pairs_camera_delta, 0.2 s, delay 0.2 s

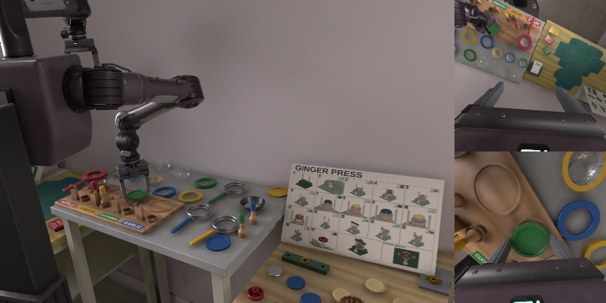R -350 158 1389, 7 94 33, 88 -22 42, 79. L -589 -337 1487, 7 94 34, -97 -2 26, 110. Base. Camera 636, -7 -94 -33

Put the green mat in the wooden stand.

R: position x=+3 y=+13 z=+5 rotation rx=+0.0 ry=+0.5 rz=+0.2 grip=-13 | L: position x=+1 y=+0 z=+0 | base forward=+0 left=+0 turn_left=+0.0
